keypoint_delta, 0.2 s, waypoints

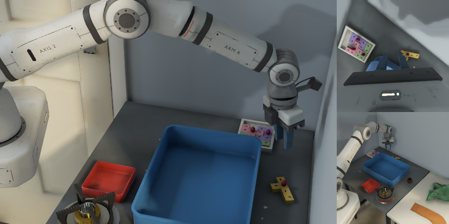R 297 784 1014, 15 99 6, 40 -1 -91, 30. Base. Camera 1672, 0 57 82, 100 0 0

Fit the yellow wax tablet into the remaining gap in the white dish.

R495520458524498497505498491 B500500500
